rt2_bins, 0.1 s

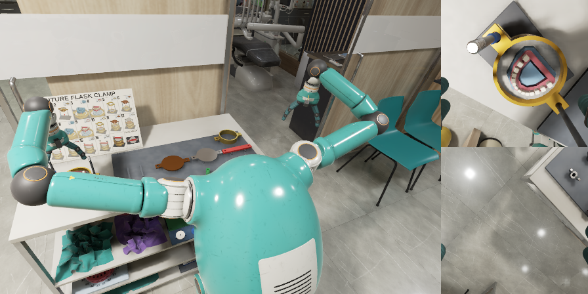R 324 -412 262, 0 0 -100, 67 74 0, 126, tips 0 -75 146, 12 74 147, -12 74 147. L 431 549 171, -1 -2 -100, 49 -87 1, 123, tips 0 70 147, 12 -69 148, -12 -70 148. Base. Camera -382 333 810, 71 -36 -61, -39 -92 8

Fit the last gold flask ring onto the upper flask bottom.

0 128 128 128 128 128 128 0 128 128 128 128 128 128 128 128 128 131 121 143 128 129 139 16 128 130 127 128 127 127 128 128 128 128 128 128
